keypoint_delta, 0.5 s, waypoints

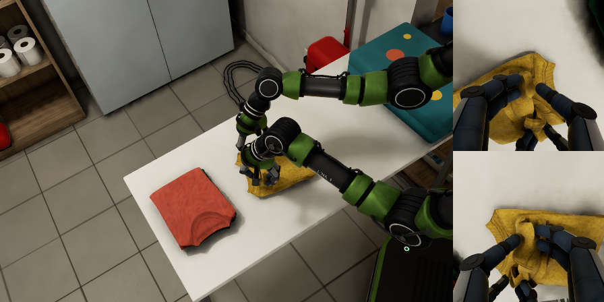R -37 1089 785, 6 100 -5, 89 -3 45, 20, tips 0 -19 145, 12 18 146, -12 17 146. L -26 1088 678, 5 100 6, -98 3 20, 19, tips 0 18 145, 12 -18 146, -12 -17 146. Base. Camera 1136, -9 81 58, 99 12 0

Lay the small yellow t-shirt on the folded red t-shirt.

R489490496489499495512499507t500493501i500507500m500507500 L491489496488501503513500498t500507500i500494500m500493500 B500500500
